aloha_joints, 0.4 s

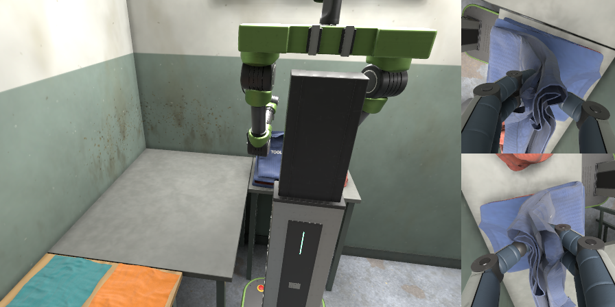R joints -26 24 93 -16 -88 -155, 578 -2 1095, -14 -1 -99, -99 5 14, 2, tips 0 -9 145, 12 10 147, -12 11 148. L joints -6 13 105 -12 -88 -163, 561 192 1079, -14 0 -99, 96 25 -14, 4, tips 0 11 144, 12 -10 148, -12 -10 147. Torso joints 796. Base. Camera -1012 144 1760, 88 14 -46, 17 -99 2
[-0.103, 0.235, 1.827, -0.209, -1.536, -2.849, 0.03, 0.000, 0.011, 0.144, 0.012, -0.010, 0.148, -0.012, -0.010, 0.147, -0.457, 0.411, 1.618, -0.275, -1.535, -2.697, 0.01, 0.000, -0.009, 0.145, 0.012, 0.010, 0.147, -0.012, 0.011, 0.148, 0.796, 0.000, 0.000, 0.000]

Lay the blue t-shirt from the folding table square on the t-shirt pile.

[-0.088, 0.301, 1.656, -0.191, -1.460, -2.851, 0.00, 0.000, -0.018, 0.127, 0.012, 0.018, 0.133, -0.012, 0.017, 0.133, -0.429, 0.482, 1.420, -0.251, -1.430, -2.691, 0.00, 0.000, 0.023, 0.125, 0.012, -0.016, 0.133, -0.012, -0.018, 0.133, 0.796, 0.000, 0.000, 0.000]
